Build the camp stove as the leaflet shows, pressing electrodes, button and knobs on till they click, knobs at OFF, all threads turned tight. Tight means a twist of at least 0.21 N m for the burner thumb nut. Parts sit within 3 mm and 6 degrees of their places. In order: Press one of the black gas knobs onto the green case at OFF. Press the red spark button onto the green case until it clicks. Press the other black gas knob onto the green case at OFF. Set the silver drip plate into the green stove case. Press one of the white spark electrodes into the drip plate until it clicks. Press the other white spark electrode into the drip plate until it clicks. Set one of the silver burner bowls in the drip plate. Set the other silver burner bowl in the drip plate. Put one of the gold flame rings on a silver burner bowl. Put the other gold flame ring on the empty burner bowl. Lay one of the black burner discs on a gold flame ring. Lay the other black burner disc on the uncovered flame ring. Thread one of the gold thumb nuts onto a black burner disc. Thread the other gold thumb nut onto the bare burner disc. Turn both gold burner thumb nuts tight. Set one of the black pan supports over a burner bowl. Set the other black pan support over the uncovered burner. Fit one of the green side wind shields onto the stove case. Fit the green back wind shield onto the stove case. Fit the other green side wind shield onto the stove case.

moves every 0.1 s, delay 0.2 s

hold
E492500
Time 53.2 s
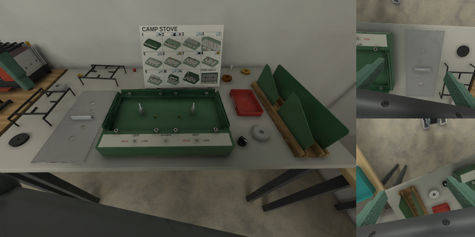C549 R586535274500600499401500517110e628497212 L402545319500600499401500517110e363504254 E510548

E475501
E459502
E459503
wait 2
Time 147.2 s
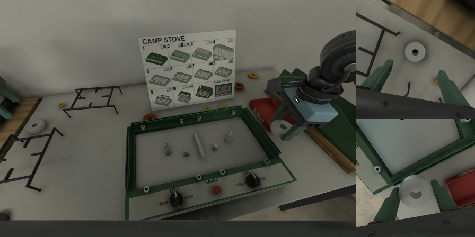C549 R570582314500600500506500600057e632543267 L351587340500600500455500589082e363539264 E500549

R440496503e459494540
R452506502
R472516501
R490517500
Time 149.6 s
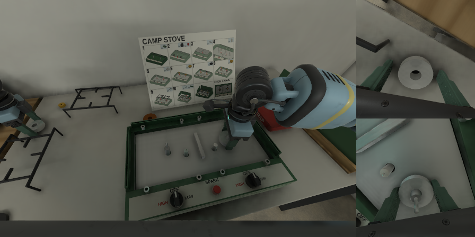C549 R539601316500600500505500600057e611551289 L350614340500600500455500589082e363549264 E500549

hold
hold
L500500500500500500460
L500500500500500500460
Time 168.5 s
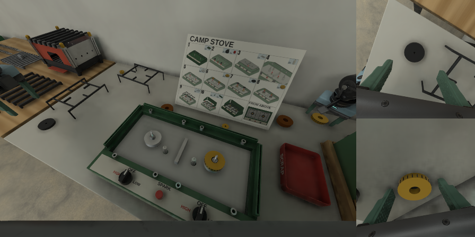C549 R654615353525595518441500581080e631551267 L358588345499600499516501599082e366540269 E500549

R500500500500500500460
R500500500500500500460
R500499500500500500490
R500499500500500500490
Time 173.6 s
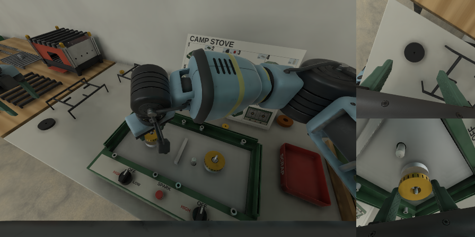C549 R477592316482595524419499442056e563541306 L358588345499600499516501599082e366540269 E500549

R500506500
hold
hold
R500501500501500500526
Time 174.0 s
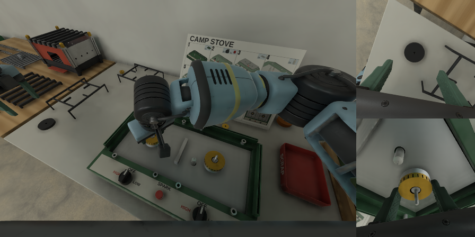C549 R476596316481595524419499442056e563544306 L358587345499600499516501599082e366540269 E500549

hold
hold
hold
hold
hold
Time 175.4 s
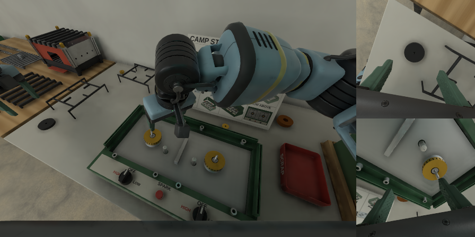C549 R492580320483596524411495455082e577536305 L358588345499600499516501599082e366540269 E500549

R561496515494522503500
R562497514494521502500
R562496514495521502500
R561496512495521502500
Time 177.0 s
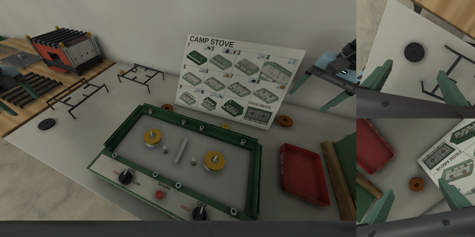C549 R601573334494599508439490579082e635539262 L358588345499600499516501599082e366540269 E500549

R563498489496524499500e507496484
R563502489496525499500
R563505489497527498500
R561511490497527498500
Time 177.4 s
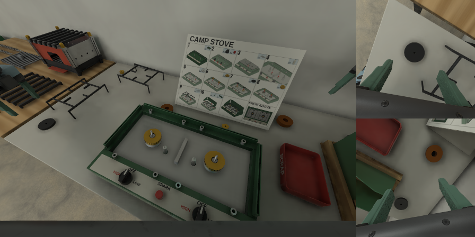C549 R629571330496600504470495595082e638538254 L358588345499600499516501599082e366540269 E500549

R558519491497524498500
R551531492498517498500
R539543495
R525545497500501499500
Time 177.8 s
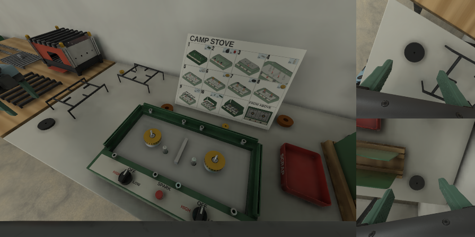C549 R656576325498600500509500600082e639538253 L358587345499600500516501599082e366540269 E500549

R511536499500500499500
R503523500
R500510500
hold
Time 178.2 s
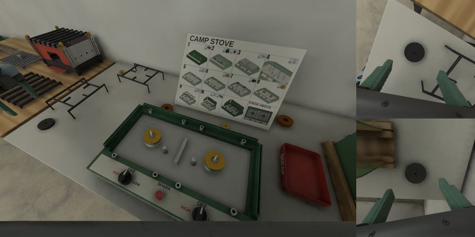C549 R668593323500600499515501599082e639543253 L358587345499600499516501599082e365540269 E500549

hold
R500513500
R500526500
R501536499501500500500
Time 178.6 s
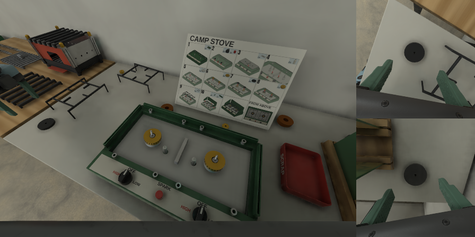C549 R668595323500600499515501599082e639543252 L358587345499600499516501599082e366540269 E500549

R501538499
R501531499
R500521501
R499510501
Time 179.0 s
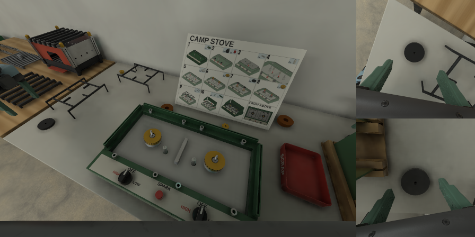C549 R668609323500600500515500599082e639547252 L358587345499600499516501599082e366540269 E500549

R499503500
hold
hold
R500500500500500500460
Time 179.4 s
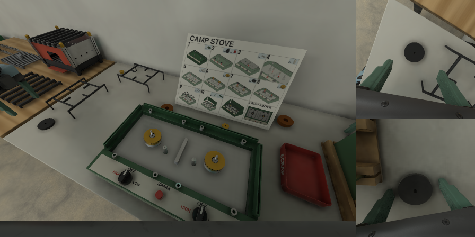C549 R668615323500600500515500599082e639549252 L358587345499600499516501599082e366540269 E500549

R500500500500500500460
R500500500500500500460
R500500500500500500460
R500498500500500500490
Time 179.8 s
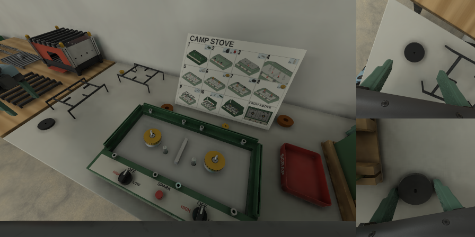C549 R668615323500600500515500599058e639549252 L358587345499600499516501599082e366540269 E500549

R500487500500500500490
R500474500500500500490e501489497
R500463500
R500455500
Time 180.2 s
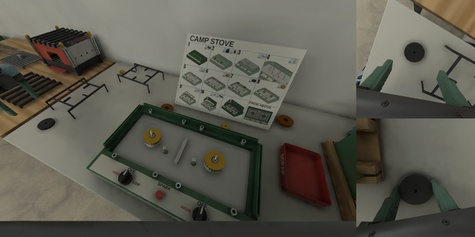C549 R668613323500600500515500599057e639548252 L358587345499600499516501599082e365540269 E500549

R500453499
R498452499
R490454498
R481459496
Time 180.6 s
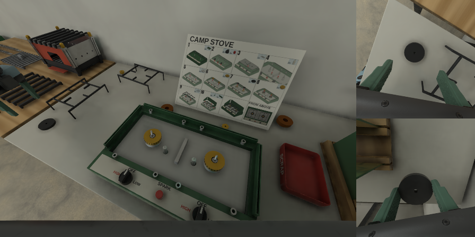C549 R668595323500600500515500599057e640543252 L358588345499600499516501599082e366540269 E500549

R470465494
R461473492
R451481490
R444488489
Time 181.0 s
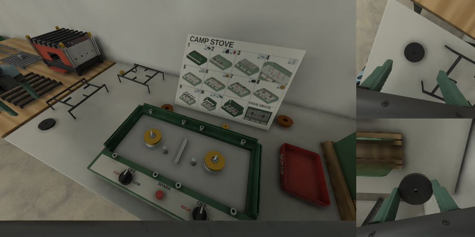C549 R660577321500600500515499599057e640540249 L358588345499600499516501599082e366540269 E500549

R441493489
R440498489
R440501489
R440503489e500497503
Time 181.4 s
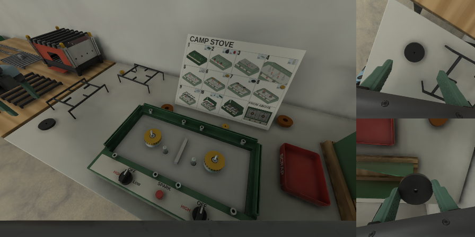C549 R637571317501600500515499599057e642539244 L358588345499600499516501599082e366540269 E500549

R439503489500500501500e499496507
R439503489e497497512
R438504488
R439502489500500501500
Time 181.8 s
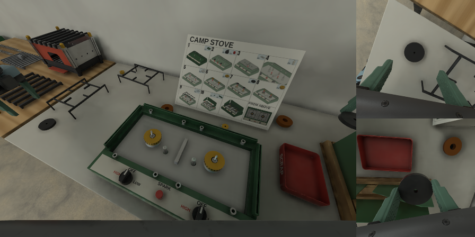C549 R612571312501600500515500599057e642539245 L358588345499600500516501599082e366540269 E500549

R438503489
R438503489
R439503488e481493537
R439503489e477490539
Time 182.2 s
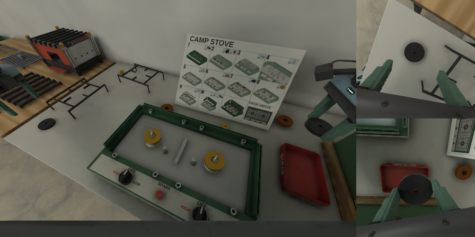C549 R585572307501600500515500599057e638537255 L358587345499600499516501599082e366540269 E500549

R439503489e472491542
R440502489e466491543
R440504488500500500500
R441505488
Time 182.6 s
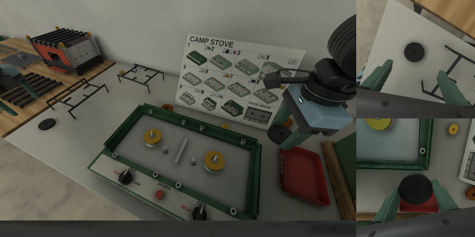C549 R559573301500600500515500599057e628534272 L358588345499600500516501599082e366540269 E500549

R443512489
R450519491
R467523494e471506519
R485522497
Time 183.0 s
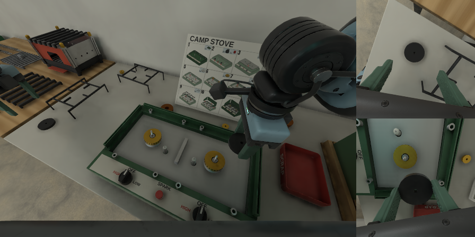C549 R533576296501600500515500599057e609532291 L358587345499600499516501599082e366540269 E500549

R496514499
R500505500501500501500
hold
hold
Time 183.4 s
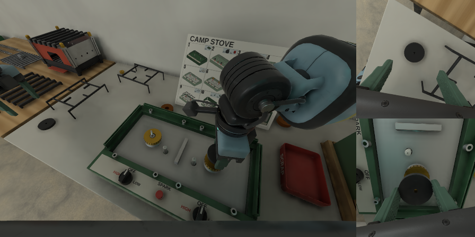C549 R524584294500600499515501599057e600535296 L358588345499600499516501599082e366540269 E500549

R500501502
R500504504
R500508503
R500510501
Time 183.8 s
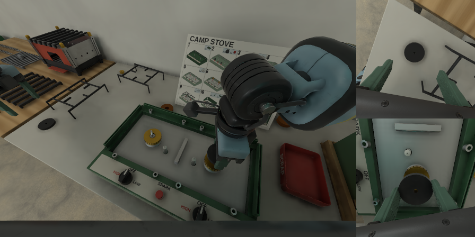C549 R524585295500600500515500599057e601535296 L358588345499600499516501599082e366540269 E500549

R500507500
R500502500
hold
hold
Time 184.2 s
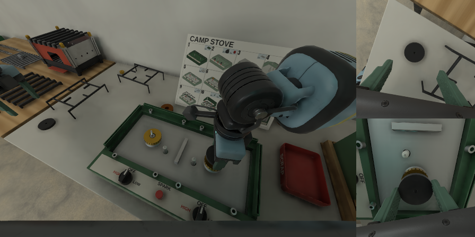C549 R524588295500600500515500599057e601537296 L358588345499600499516501599082e366540269 E500549

R500506500 L500510499
R500512500 L500523499
R500514501 L500536498
R500511501 L500543498501499499500
R500506500 L499543498
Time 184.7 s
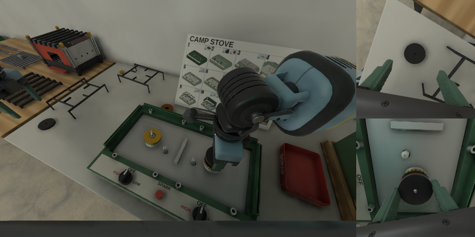C549 R524591295500600500515500599057e601539296 L358592345499600499516501599082e365542268 E500549

L499535499
L500525500
L500517500
L500508500
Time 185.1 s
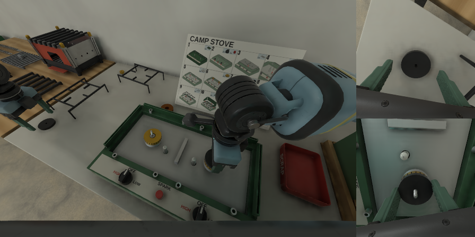C549 R524594295500600500515500599057e601540296 L358610344500600500515500599082e365548267 E500549

hold
hold
R500501500500500500521 L500500500500500500460
L500500500500500500460
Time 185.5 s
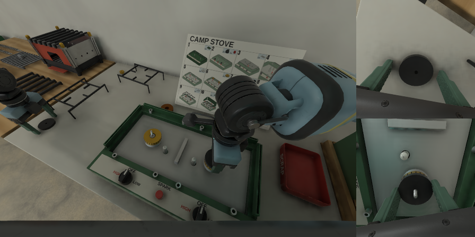C549 R524594295500600500516500599057e601540296 L358614344500600500515500599082e365550268 E500549

L500500500500500500460
L500500500500500500460
L500500500500500500490
L500500500500500500490
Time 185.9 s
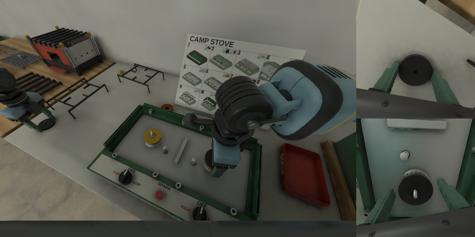C549 R524594295500600500516500599078e601541296 L358614344500600500515500599058e365550268 E500549

R500498501 L501498500500500500490
R500488501 L503487499
R502477503500499500500 L507474498e496487496
R507472513500496500500 L520466495
R512475523500490499500e508486494 L534466492
R515483530500476499500 L545471490
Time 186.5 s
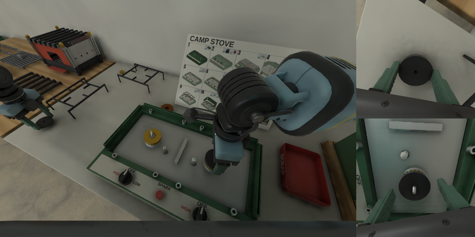C549 R524588296499600500515500599078e601538296 L359609344500600500515500599058e364547266 E500549

R516492533499463499500 L551478489
R517499536499459499500 L553485488
R519502539500459499500 L552486488
R520505540500459500500 L552488488
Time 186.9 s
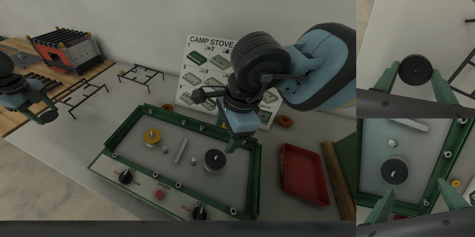C549 R530581308500600500481500598078e605535294 L377597340500600501515499599058e362543264 E500549

R520507540500458499500 L554488488
R519510538500459499500e501504500 L555488488e509494514
R518516535499464499500e499505501 L557488487499500500500e512492518
R516521531500472499500 L560487486e516494523
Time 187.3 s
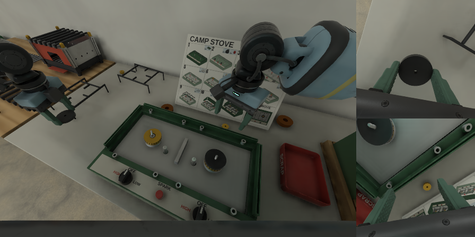C549 R539583325500600500428500569078e607539293 L400591335500600501515499599058e364542266 E500549

R510523520500484500500 L561486485e519494525
R504521509 L561486486499500499500e523492527
R501511503 L562485486e529491530
R500505501 L561487486e532491530
